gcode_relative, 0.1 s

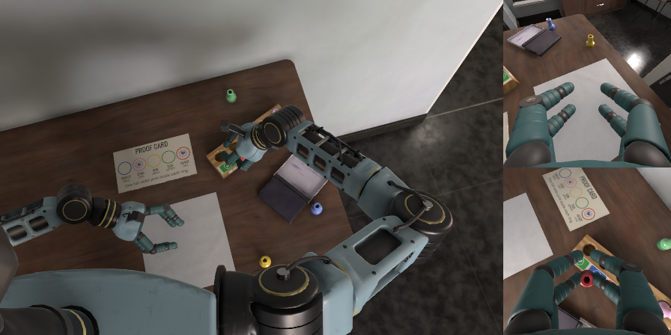R 454 -136 86, 13 55 -82, 97 -24 0, 9, tips 19 -13 131, 19 12 131, -19 13 128, -19 -14 129. L 261 10 80, -19 -75 -64, -97 25 0, 36, tips 18 26 131, 19 -26 131, -19 -25 131, -19 26 131. Base. Camera 62 -232 998, 36 5 -93, -3 -100 -7

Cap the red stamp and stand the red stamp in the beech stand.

T1 G91 G1 X15.6 Y-4.1 Z-1.8
T2 G91 G1 X0.0 Y0.0 Z0.0 A0.0 B0.0 C0.0 S35.8
